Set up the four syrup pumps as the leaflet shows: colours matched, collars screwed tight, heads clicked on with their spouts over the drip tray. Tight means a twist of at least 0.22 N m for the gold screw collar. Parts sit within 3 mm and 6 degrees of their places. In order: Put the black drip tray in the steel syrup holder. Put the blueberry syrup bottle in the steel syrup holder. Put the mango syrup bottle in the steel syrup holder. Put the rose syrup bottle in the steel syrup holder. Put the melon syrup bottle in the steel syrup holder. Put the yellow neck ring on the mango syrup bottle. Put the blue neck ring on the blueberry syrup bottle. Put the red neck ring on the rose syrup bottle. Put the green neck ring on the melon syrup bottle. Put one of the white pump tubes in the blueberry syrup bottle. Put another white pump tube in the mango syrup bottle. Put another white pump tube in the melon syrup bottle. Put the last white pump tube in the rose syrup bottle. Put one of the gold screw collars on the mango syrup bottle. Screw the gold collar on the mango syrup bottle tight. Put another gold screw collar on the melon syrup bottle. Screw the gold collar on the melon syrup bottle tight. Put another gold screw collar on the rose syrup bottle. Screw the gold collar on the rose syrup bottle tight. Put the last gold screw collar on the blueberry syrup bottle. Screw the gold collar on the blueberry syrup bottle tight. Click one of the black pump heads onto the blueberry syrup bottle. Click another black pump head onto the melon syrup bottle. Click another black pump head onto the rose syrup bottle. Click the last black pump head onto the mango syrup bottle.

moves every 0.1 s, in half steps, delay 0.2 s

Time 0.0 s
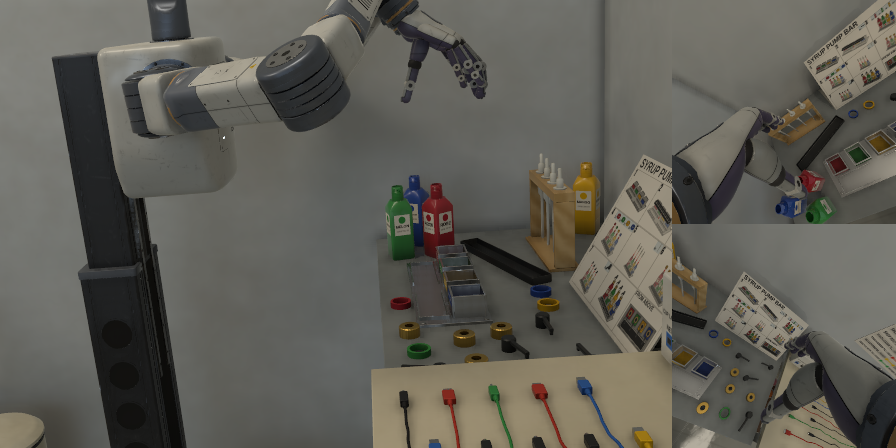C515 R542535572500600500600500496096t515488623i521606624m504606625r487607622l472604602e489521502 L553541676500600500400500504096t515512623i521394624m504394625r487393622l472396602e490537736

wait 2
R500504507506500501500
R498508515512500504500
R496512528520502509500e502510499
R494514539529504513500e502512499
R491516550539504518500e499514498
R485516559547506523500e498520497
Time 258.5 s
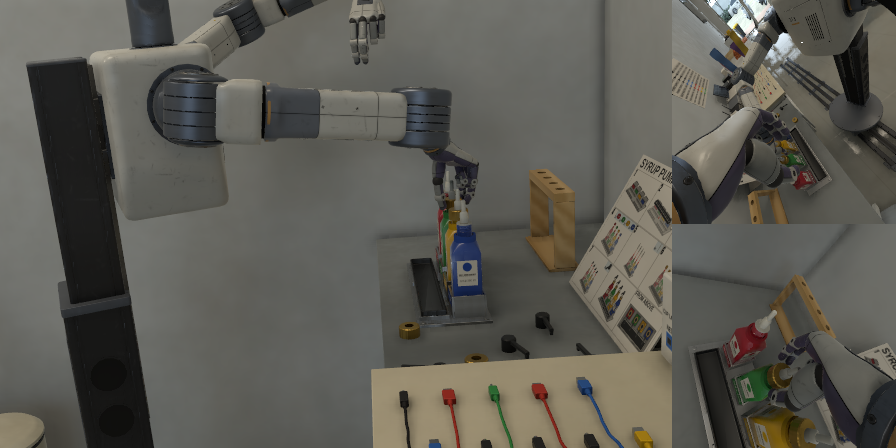C515 R556601652500600499572501570047t515515624i524577626m506578625r490540565l479538557e531542554 L515524686500600500516500599049t515486624i524421625m506421625r490460566l478461559e446500712

R501500502501424502500
R503500501500426500500l500501501
R501500502502430499500l500500501
R500500500503456501500l500500501
R500500500501482502500
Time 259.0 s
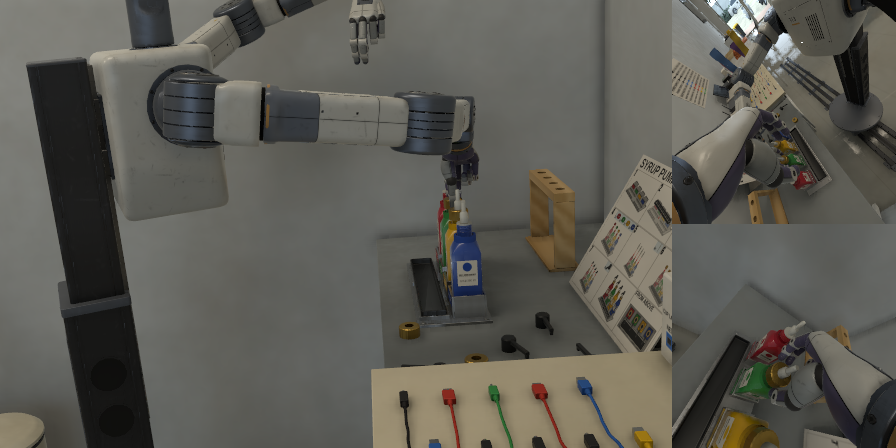C515 R556600652501600500510500600046t515516624i524577626m506577625r490540566l479539559e531543550 L515524686500600500516500599049t515486624i524421625m506421625r490460566l478461559e446500712

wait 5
R502500499
hold
hold
hold
R500500500499504498500t500512500i500488500m500488500
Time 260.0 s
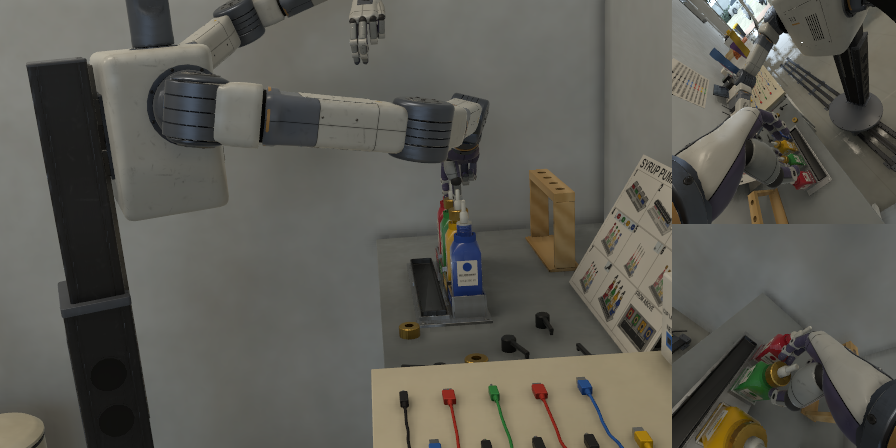C515 R556600652500600500496500600046t515516624i524577626m506577625r490540566l479539559e530546552 L515524686500600500516500599049t515486624i524421625m506421625r490460566l478461559e446500712

R500500500499512498500e503486493
R500498500500534500500t500502500i500498500m500499500
R500500500500558500500t501509498i499497499m500501499r500500499l500501499 L500500500
R498500501500572500500t503520494i498493497m500496497r500500497l501500497e505478490
R498500501500576500500t503527492i498488496m500490496
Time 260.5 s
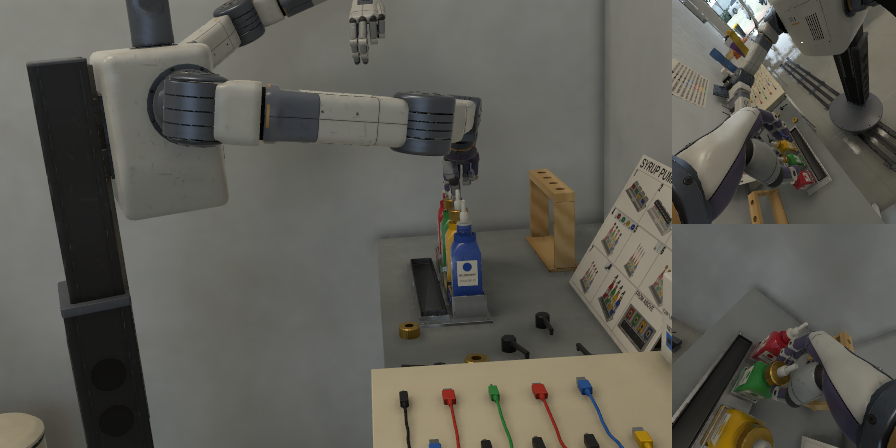C515 R556600652500600500513500599035t514521625i524571626m506570625r490540566l479539559e531544550 L515524686500600500516500599049t515486624i524421625m506421625r490460566l478461559e446500712

R499500503500578500500t503523493i498486496r500500497l501501497
R499500503500584500500t504525492i498482495m499488496r500500497l501501497
R499500503500596500500m499489497
R501500502500602500500i498483496r500500497l500500498e484502569
R501500502500606500500r500500497l500500498
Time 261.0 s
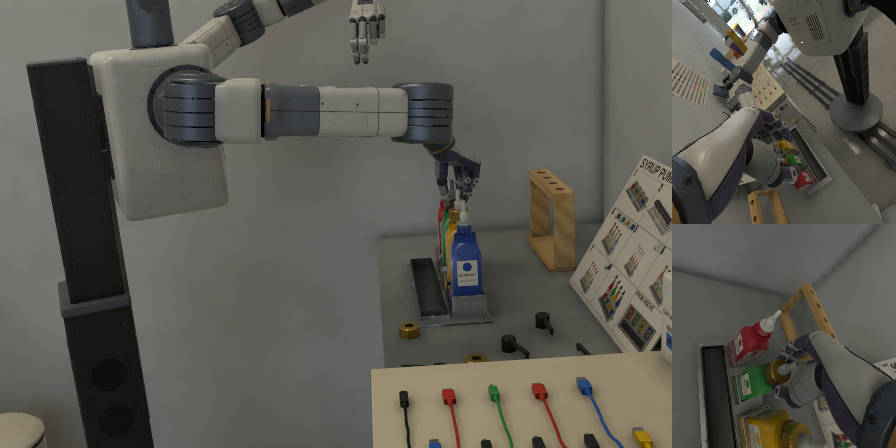C515 R556601651500600499575500566029t513525624i524571625m506568624r490540561l479540555e531540552 L515524686500600500516500599049t515486624i524421625m506421625r490460566l478461559e446500712

R501500502499604498500
R498500501499606498500e460510598
R498500501498606501500t505526492r500501498l500501499
R500502500498606501500
R497502499498584501500
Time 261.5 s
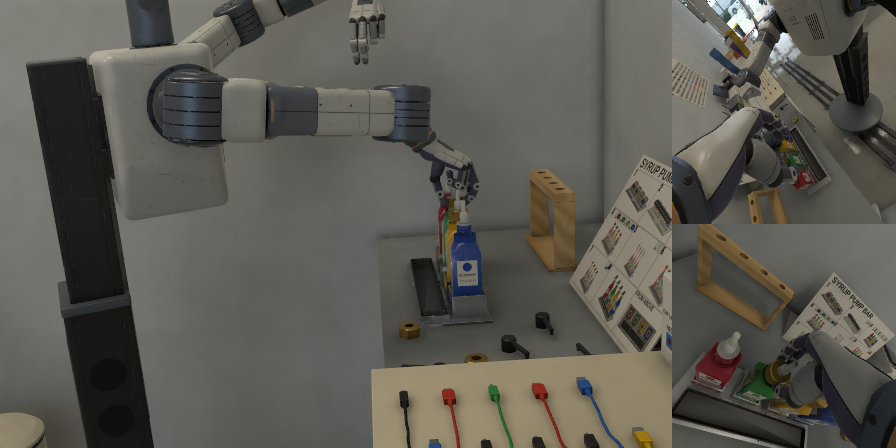C515 R556600652500600501598500479029t512525624i524571625m505567624r491540558l479540552e525542572 L515524686500600500516500599049t515486624i524421625m506421625r490460566l478461559e446500712

R496502498497544499500t511526492r499501499l500501499
R500500500500490500500t515526492
hold
Rt516526492r500502499
R501500502
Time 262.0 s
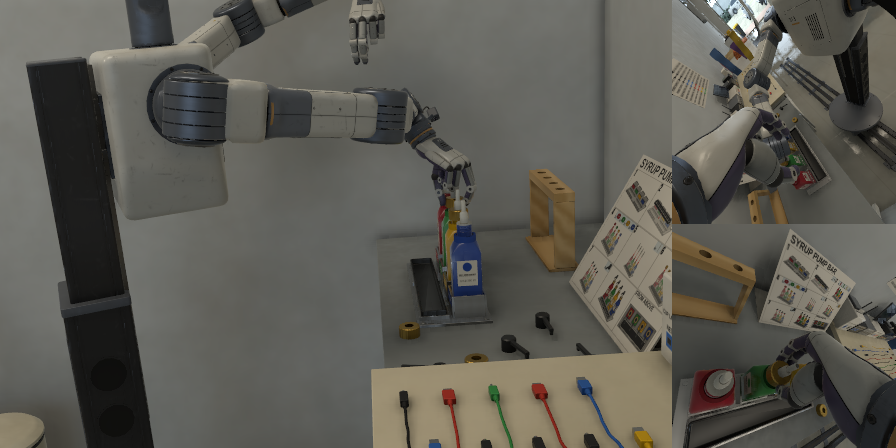C515 R556600652500600500583500444028t508526623i525570625m505567624r490541556l478542551e516544586 L515524687500600500516500599049t515486624i524421625m506421625r490460566l478461559e446500712

hold
Rt510520495i498488497m500495498
R500502500500498500500t500506499i499495499m500501501
R500502500500488500500t496497500i501500500m500504501r500499500
R501502502500456500500t496495500i500502500m500507501
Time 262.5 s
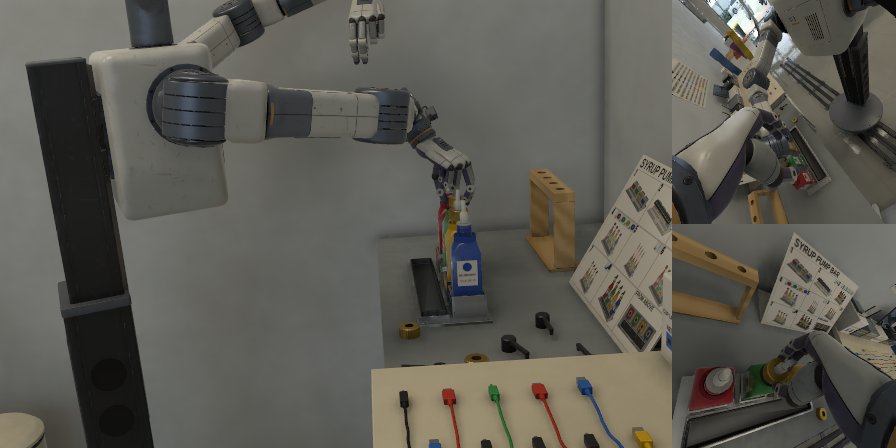C515 R556600652500600500583500445026t514527624i524571626m505563623r490543556l478542551e517544585 L515524686500600500516500599049t515486624i524421625m506421625r490460566l478461559e446500712

R501502502500424500500t497494500i500504500m500508501e544494423
R501502497500406500500t501491500i499508500m500510501r500500503l500499504
R501500497500402500500t504492500i499504500m501508501r500499504l500499503e543486410
R499500498501400502500t506494500m501505501r500498507l501498506
R498500501501408502500t504499500r500500504l500500503
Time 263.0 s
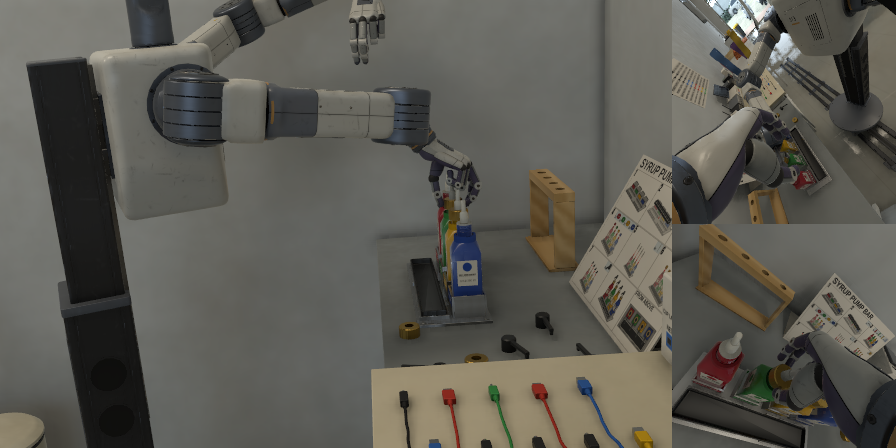C515 R556601652500600500599500489041t510519624i524576626m505572624r490542556l478541551e525543572 L515524687500600500516500599049t515486624i524421625m506421625r490460566l478461559e446500712

R500498500500440500500t502502500r500500504l500500503
Rr500500502l500500502
R500500500501496502500r500500502
Rr500500502
Rl500500501
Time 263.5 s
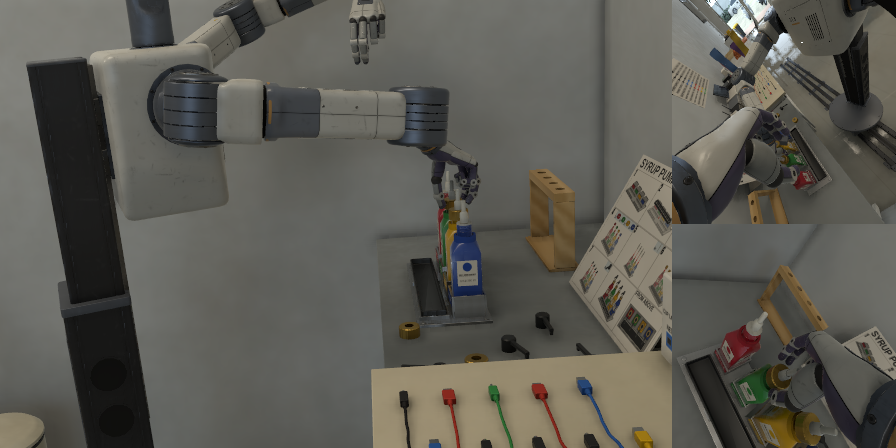C515 R556600652500600500587500549047t515516624i524578626m506577625r490541564l478540558e530542557 L515524686500600500516500599049t515486624i524421625m506421625r490460566l478461559e446500712

hold
Rr500499501
R498500501l501499501
hold
hold
hold
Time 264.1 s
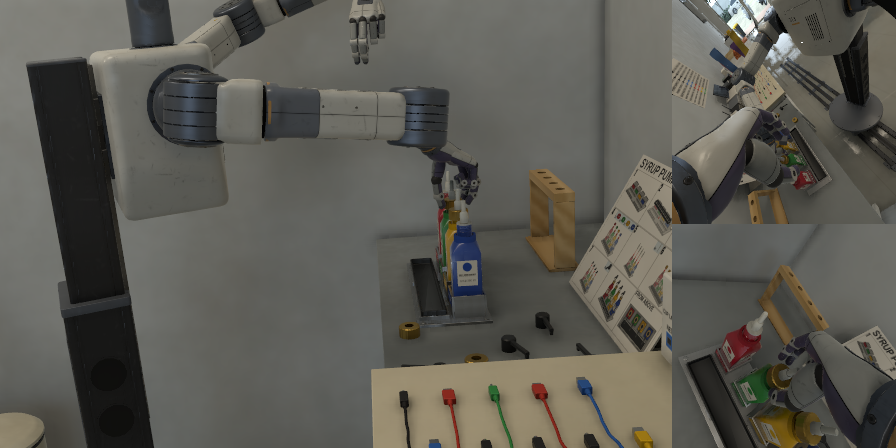C515 R556600652499600500587500549047t515516624i524578626m506577625r490540566l479539559e530542556 L515524686500600500516500599049t515486624i524421625m506421625r490460566l478461559e446500712

Rt500511501i500488500m500488500
hold
R500500500500502500500t500507501i500493500m500493500
Rt500502499i500498499
R501500502500504500500t501514496i499494498m500494497r500501498l500500499
R501502502500506500500t502526492i498488497m500488495r500500497l500500497
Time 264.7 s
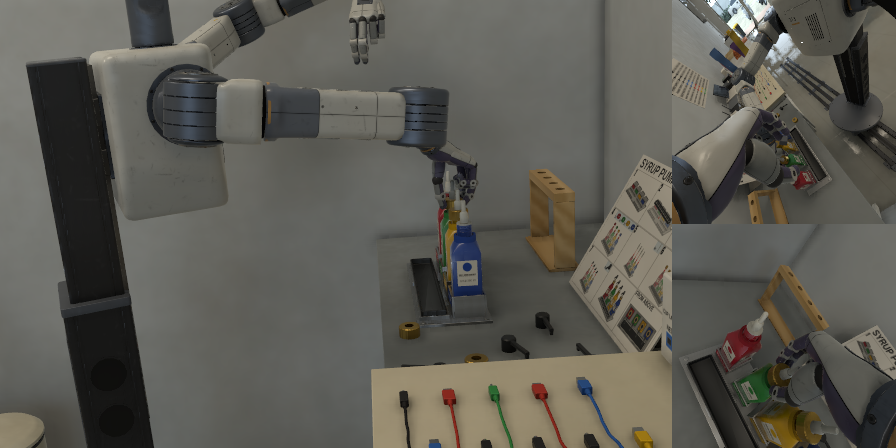C515 R556600652499600500588501548034t515520626i524568626m506570626r490540566l479539560e530542556 L515524686500600500516500599049t515486624i524421625m506421625r490460566l478461559e446500712

R500500500500514500500t503534489i498485496m499485494e498492513
R500500500500524500500t503532489m499485494r500500497l501500497
R500500500499528498500t504532489i498485495m499484494r500500497l501501497
R502500499499526498500t505532489
R502500499500524500500t507531489r500500497l500500498
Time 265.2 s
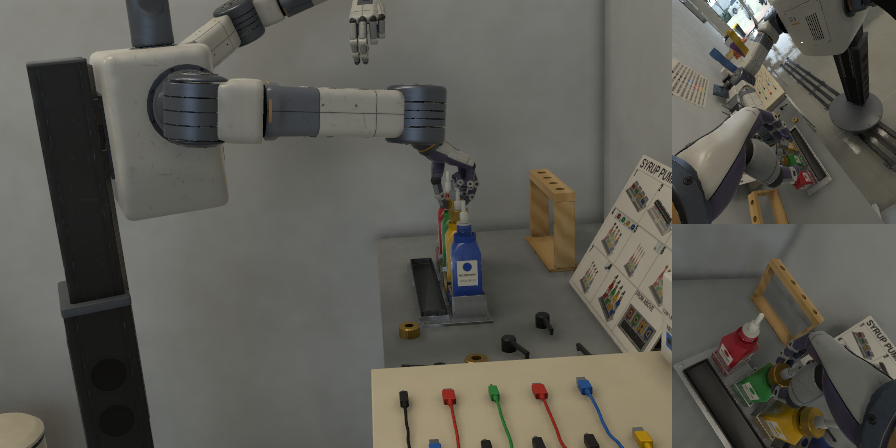C515 R556601652499600500592501539030t513523624i524567625m506569625r490540563l479539557e530541559 L515524686500600500516500599049t515486624i524421625m506421625r490460566l478461559e446500712

R502498499500522500500m500483494l500500498
R502500499500520500500t510531490r500500497l500500498
R502500499500520500500
R500500500500500500500
Rt513531490i497487496r499501499l500501499
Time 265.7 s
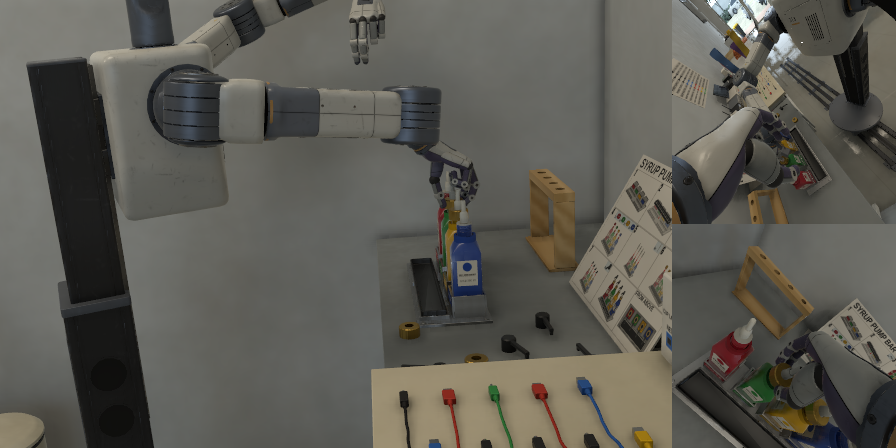C515 R556601652500600501598500518029t509523624i525565625m506569625r491540558l479540553e528542564 L515524687500600500516500599049t515486624i524421625m506421625r490460566l478461559e446500712

hold
Rt513531490
Rt513531490r500501499l500501499
Rt514530490m499485494
Rt514528491i497488496r500501499 Le504510502
Ri497488497r500502499 Le508524505
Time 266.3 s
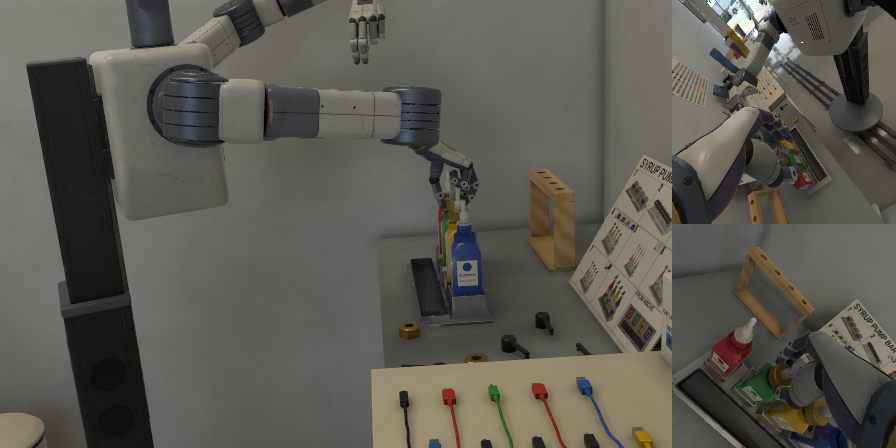C515 R555601652500600501598500521030t510523624i525566625m506569625r490541557l478541551e528542563 L515524687500600500516500599049t515486624i524421625m506421625r490460566l478461559e446500712

Rt514527492m500486495 Le513532506
Rt515528492 Le515534505
Rt515527492 Le514532503
Rt514526492i497489496m500487495 Le517534501
Rt514525492 Le514530500
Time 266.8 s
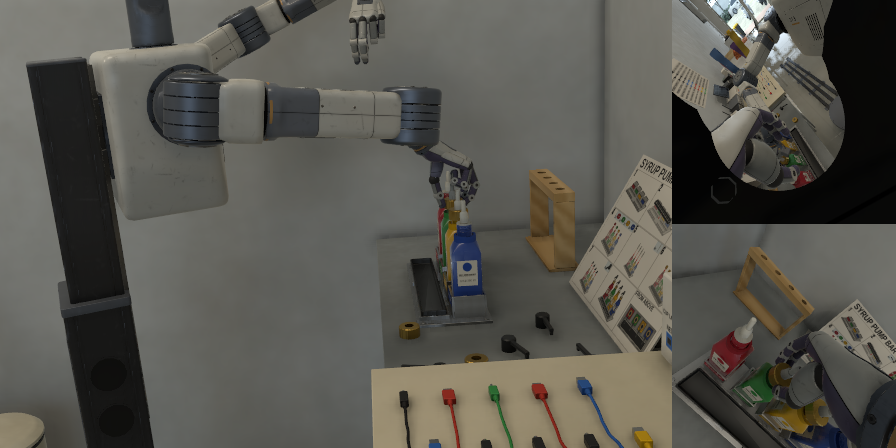C515 R555601652500600501598500521030t512522624i525566625m505569625r490543556l478541551e528542563 L515524687500600500516500599049t515486624i524421625m506421625r490460566l478461559e448505713

Rt514525493
Rt514528491i497487496m500486495
Rt514532489i496486496m500485494
Rt514533488i496485495m500484493
Rt515534488
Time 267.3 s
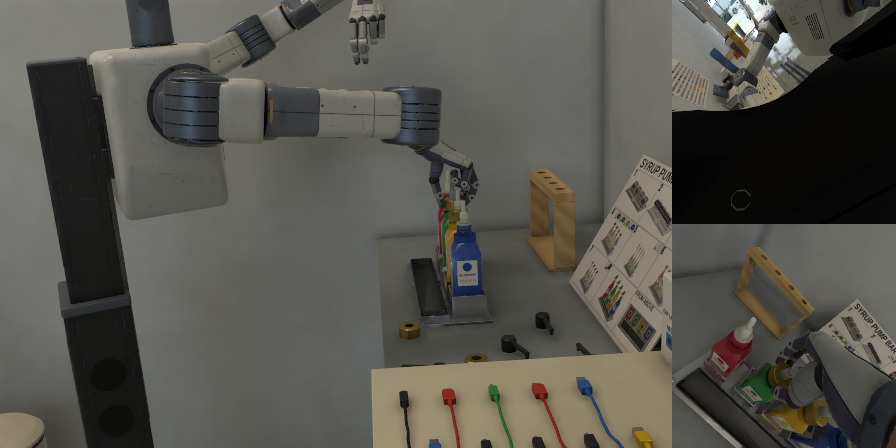C515 R556601652500600501598500521030t513522624i525566625m506569625r490543556l478541551e528542563 L515524686500600500516500599049t515486624i524421625m506421625r490460566l478461559e451511714

Rt511524493i498489497m500488496 Lt500507500i500493500m500493500
Rt503507499i499497499m500497499
R500498500t500499500i500501500m500501500 Li500494500
Rt500497500i500504500m500503500
R500496500t501495500i500506500m500505500
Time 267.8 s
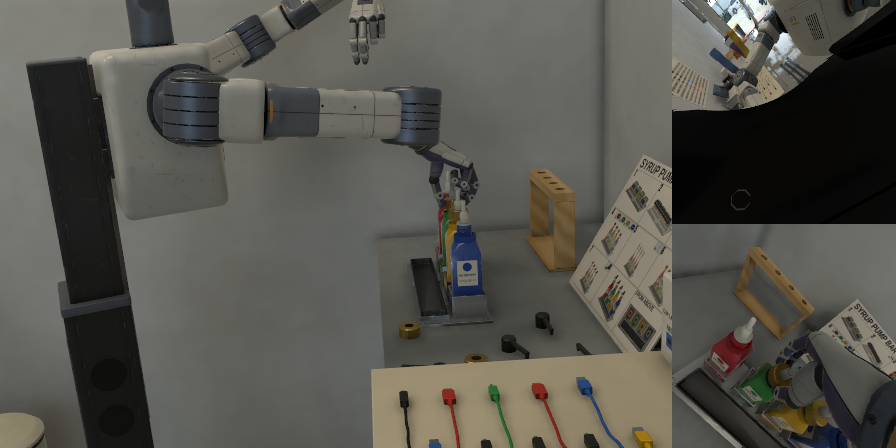C515 R556601652500600501598500521031t513522624i525566625m506569625r490543556l478541551e528542563 L515524686500600500516500599059t515490625i524416625m506416625r490460566l478461559e451511714

Rt502492500i500513500m500511500r500499502l501498503
R500490500t502494500i499510500m500508500r500498506l500498505
R498468501t502497500i499505500m500504500r500498505l500499504
R500444500t501501500r500497504l500499502
R501422490500498500500r500498503l500500502
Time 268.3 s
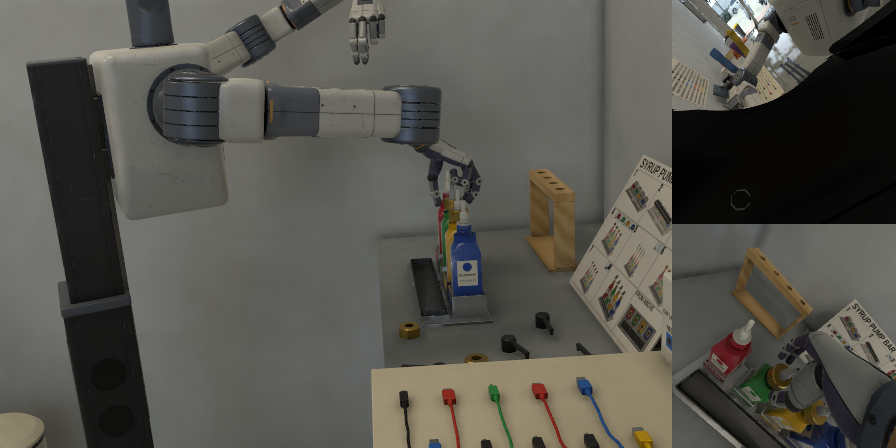C515 R556599652500600501598500520051t514513624i524579625m506580625r490541560l478540554e528542563 L515524686500600500516500599063t515492624i524414625m506414625r490460566l478461559e451511714

R502420473500494500500r500499503e514456465
R503440444500484500500e520462431
R505468417500478500500r500500502l501500502e521478402 L500504493
R506486400498474501500r500501502 L503524475500494500500
R506492397500474500500 L506548454500488500500
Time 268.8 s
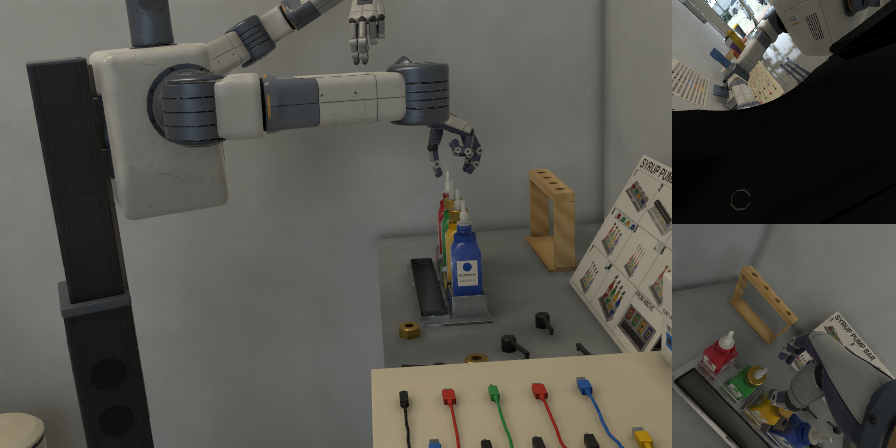C515 R556582644500600501596499527049t515515624i524579625m506579625r490539564l478540557e531533556 L515524687500600500516500599063t515492624i524414625m506414625r490460566l478461559e451511714

R505496395498474501500l500500501 L506568437500484500500
R505496398498476501500l500500501 L507578428500482500500
R505496398498478501500e482492384 L506582423500480500500
R505498398500478500500e474492387 L507582420500480500500e491528508
R506496400500478500500 L507582420497480499500
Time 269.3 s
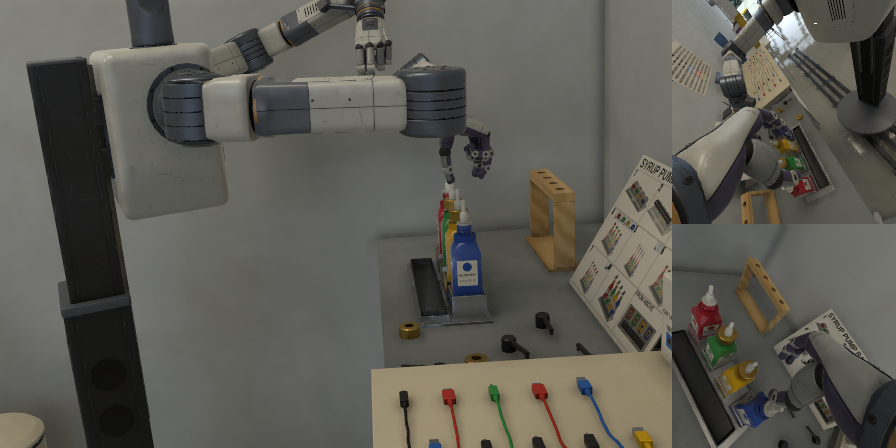C515 R557580620501600500589499547049t515515624i524579625m506579625r490540566l479539559e532532524 L516537674500600501505499600063t515492624i524414625m506414625r490460566l478461559e449518716

R505496402501480502500 L507582420497480499500
R503500418499482503500 L505586421499478498500
R503498441498486501500 L508584422499478498500
R503498470 L508586422499480498500e518526491
R502500492 L508584422500480500500e525520487
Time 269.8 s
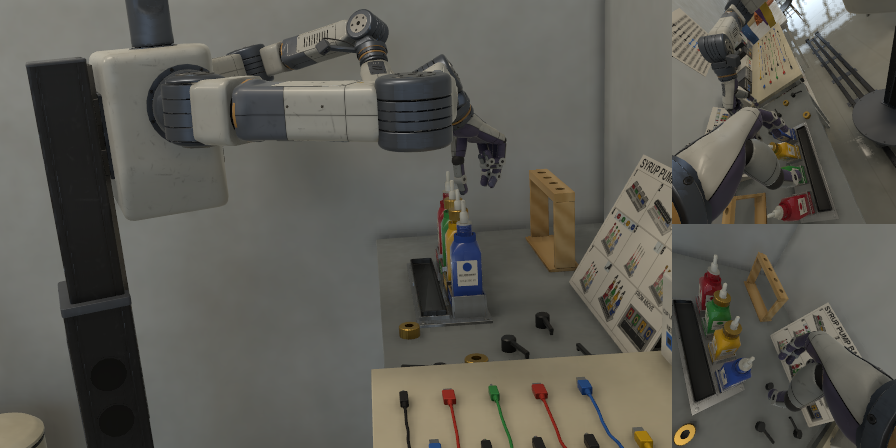C515 R558579593500600500577500563049t515515624i524579625m506579625r490540566l479539559e523532497 L518561651500600501485499599063t515492624i524414625m506414625r490460566l478461559e449526717

Re500496500 L508584422500480500500
L508584422499480498500
L507584420499480498500
L505584421499480498500
L508584422499480498500
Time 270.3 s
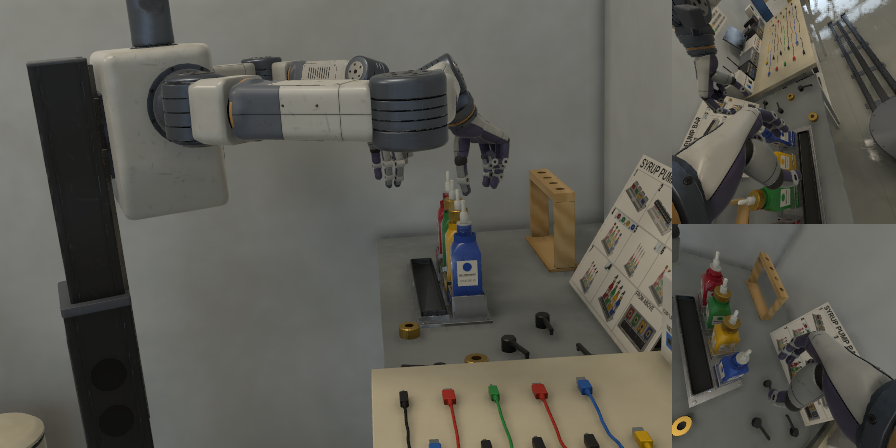C515 R559579591500600500576500565049t515515624i524579625m506579625r490540566l479539559e521531494 L520583631500600501467499594063t515492624i524414625m506414625r490460566l478461559e456532713

L508584422499480498500
L508584422500480500500
L508584422500480500500
L508584422501478497500
L509586424501478497500
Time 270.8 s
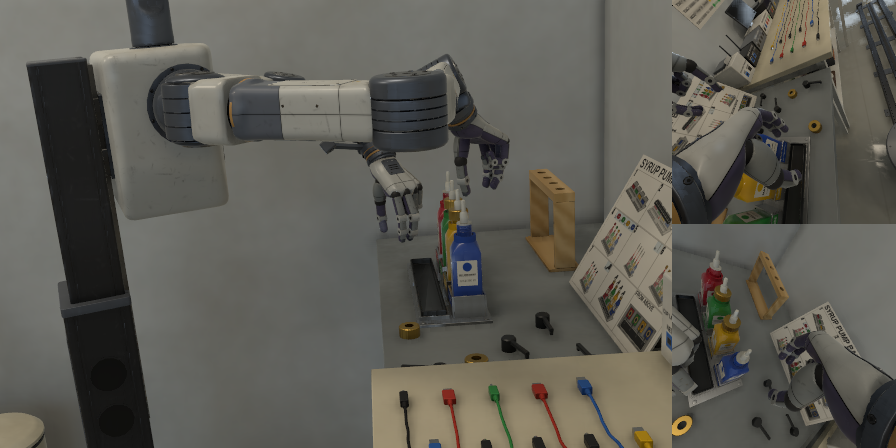C515 R559579591500600500576500564049t515515624i524579625m506579625r490540566l479539559e521531494 L521605610499600500451500587063t515492624i524414625m506414625r490460566l478461559e468542702

L507584425501476497500
L508586429500474500500e520574431
L507576444502482499500e511562442
L506562464502490499500e503548456
L503536482e500526477
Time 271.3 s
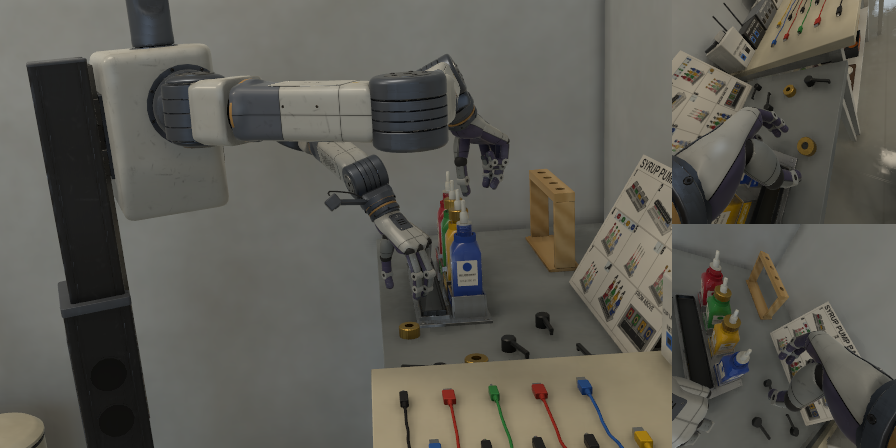C515 R559579591500600500576500564049t515515624i524579625m506579625r490540566l479539559e521531494 L523625592499600500435500576063t515492624i524414625m506414625r490460566l478461559e476559685

L501514494
R500500500
hold
L501504502t500492500i500507500m500507500
L503524501499500498500t500487500i500512500m500512500
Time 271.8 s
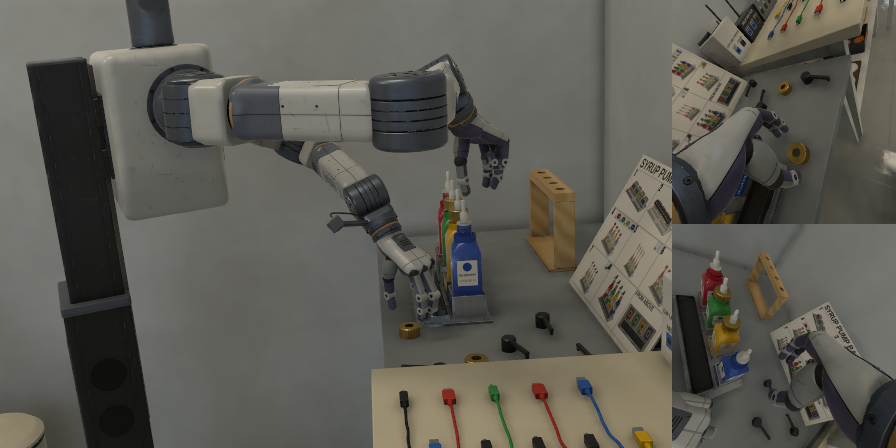C515 R559579591500600500576500565049t515515624i524579625m506579625r490540566l479539559e521531494 L523633587500600500432500574063t515492624i524414625m506414625r490460566l478461559e476565679

L503544501i500512500m500512500
L502546499t500489500i500512500m500512500
L503534501t500490500i500506500m500510500
L500518500i500506500m500505500
Lt501500500i499502500m500500499
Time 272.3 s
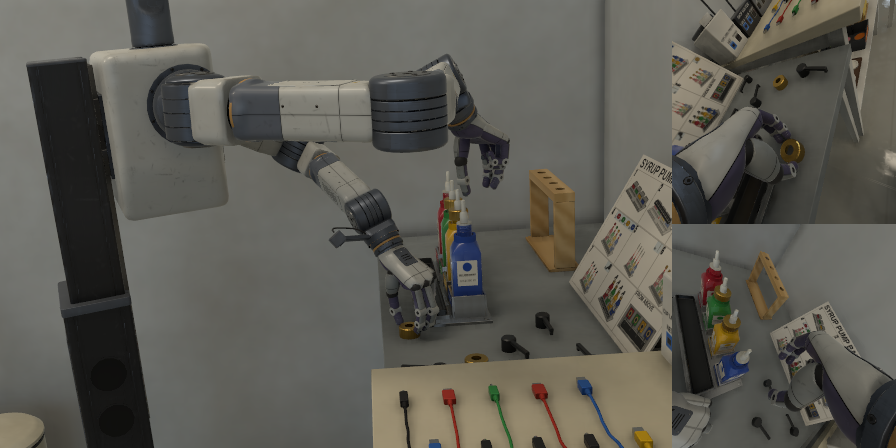C515 R559579591500600500576500564049t515515624i524579625m506579625r490540566l479539559e521531494 L524641587500600500432500573034t515479625i524429626m506429625r490460566l478461559e475569678

Lt502495498i499505499m500502499r500500499
L500504500t502489497i499507498m500505498r500500497l501500497
Lt502485496i499508498m500506498
Lr500500497
Lt501485497i499509498m500506499r500500497l501499498
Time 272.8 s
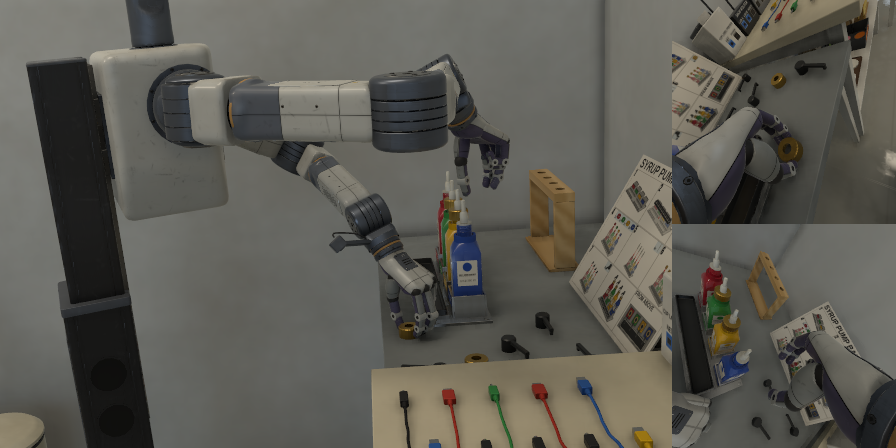C515 R559579591500600500576500564049t515515624i524579625m506579625r490540566l479539559e521531494 L524643587500600500432501574031t515478624i524430625m506432625r490460564l479461558e474570677

Ll501499498
Lr500500497l500500498
Lm500505498r500500497l500500498
hold
Lr500499497l500499498
L500494500500498500500
L500468500500494500500
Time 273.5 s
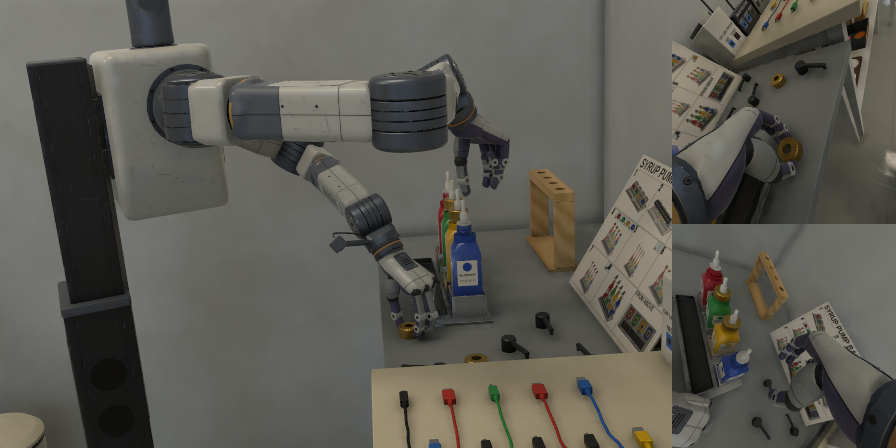C515 R559579591500600500576500564049t515515624i524579625m506579625r490540566l479539559e521531494 L524643587500600500432501573031t515477624i524431625m506433625r490460559l479460553e474570677

L500438500500486500500r500499499l500499499e507478512
L501410502502478499500e510468515
L500394507502472499500e510466515
L501388521500468500500r500499499e507464522
L500398538500466500500e502462529
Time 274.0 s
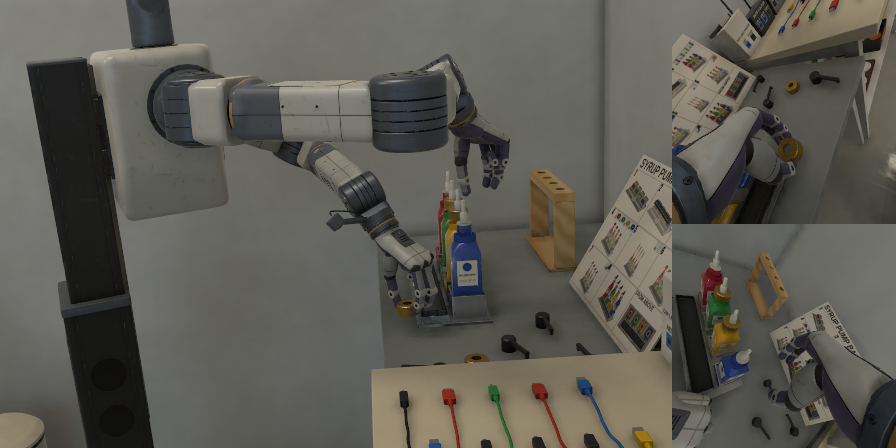C515 R559579591500600500576500565049t515515624i524579625m506579625r490540566l479539559e521531494 L524631587501600500426500567031t514477624i524431625m506432625r490459557l478458551e475567679

L501406558500464500500e494460539
L500418575501462502500
L499436590501464502500
L500452599500468500500
L503462607500468500500
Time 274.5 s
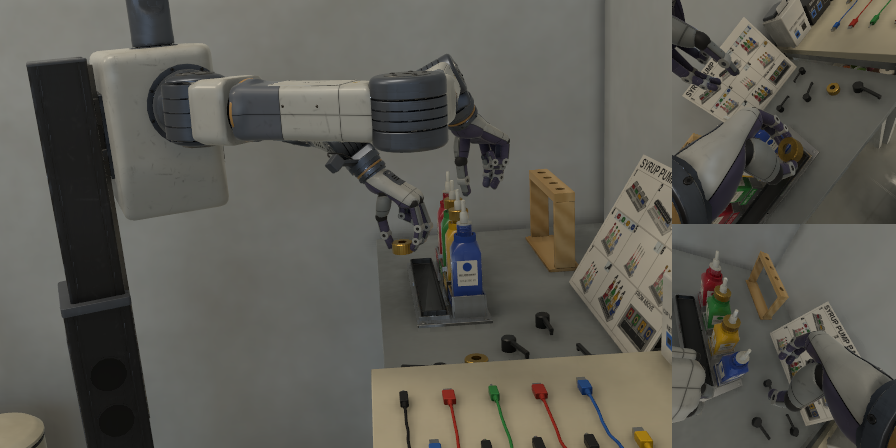C515 R559579591500600500576500565049t515515624i524579625m506579625r490540566l479539559e521531494 L524605599501600500408501540031t514477624i524431625m506432625r490458556l478458551e474557688

L508468608501468502500e455470561
L516470608501470502500
L523468606501470502500
L533468602500468500500
L542468598500468500500
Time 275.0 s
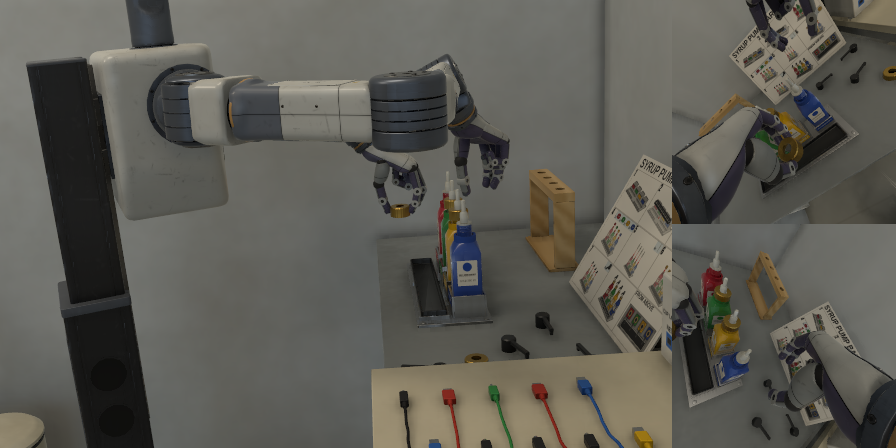C515 R559579591500600500576500564049t515515624i524579625m506579625r490540566l479539559e521531494 L526594629501600500400501509031t514477624i524431625m506432625r490458556l478458551e463551704

L553470597501468502500
L562470591503468501500e498474508
L567470585502468499500e509476499
L570472581502468499500e516480492
L566476576500466500500e522484486
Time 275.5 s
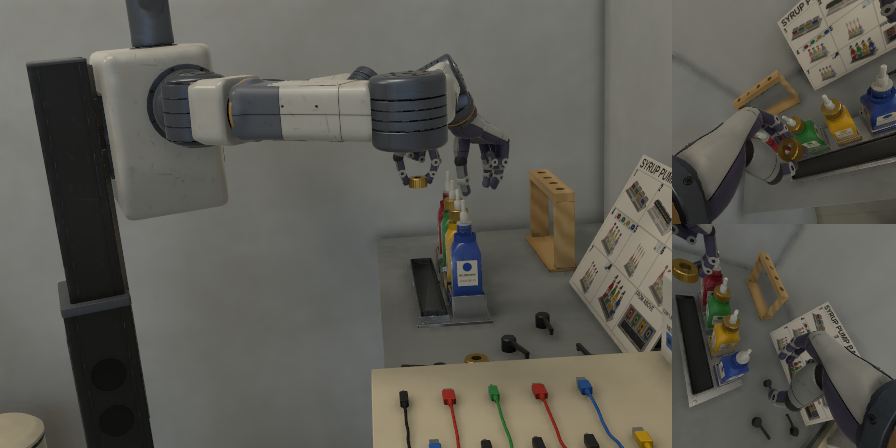C515 R559579591500600500576500564049t515515624i524579625m506579625r490540566l479539559e521531494 L537587652500600500401500483031t514477624i524431625m506432625r490458556l478458551e457545710

L561482571500466500500e524488482
L553494559502474499500e521492485
L539506544502484499500
L522506524
L508500509
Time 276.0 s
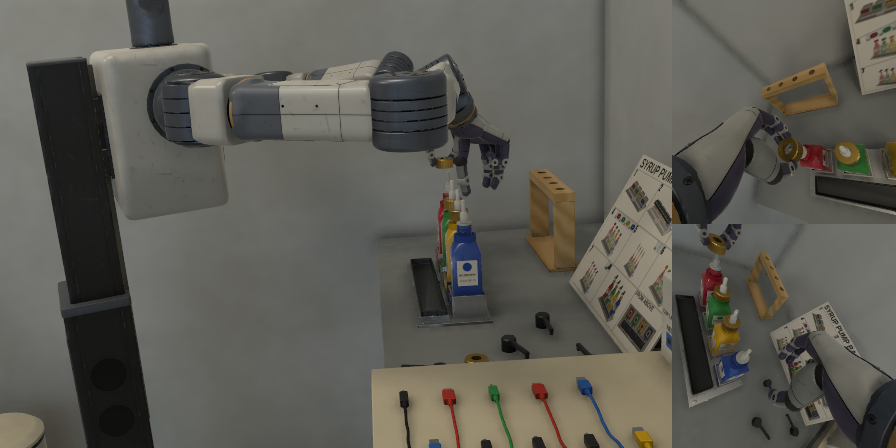C515 R559579591500600500576500564049t515515624i524579625m506579625r490540566l479539559e521531494 L555582672500600501411500455031t514477624i524431625m506432625r490458556l478458551e462541707

hold
hold
L497506502
L496512505
L496524505
